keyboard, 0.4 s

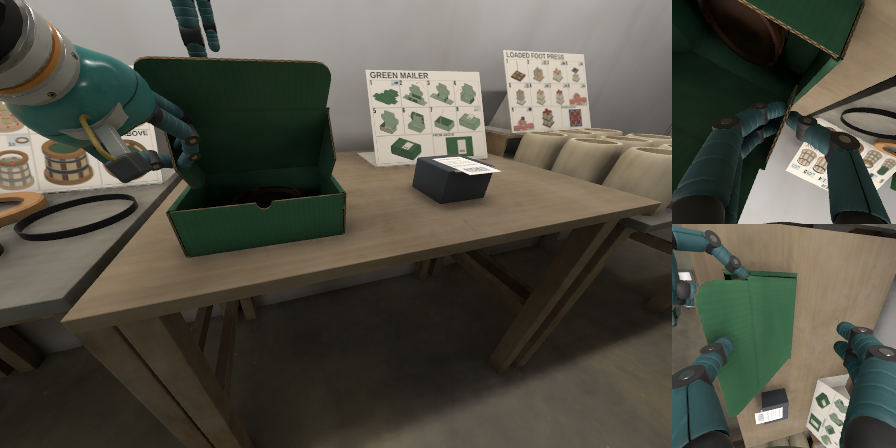R -170 -48 358, -6 97 23, -34 -23 91, 113, tips 0 -65 145, 12 64 147, -12 64 147. L -215 76 301, -8 61 79, -84 39 -38, 0, tips 0 10 144, 12 -5 144, -12 -11 145. Base. Head -15 31. Camera 994, 0 52 86, 100 0 0

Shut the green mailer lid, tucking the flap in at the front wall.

R> a1 f9 s8 z4 L> d1 f2 s3 z3 thumb 0 4 1 index 0 -1 0 middle 0 -9 2
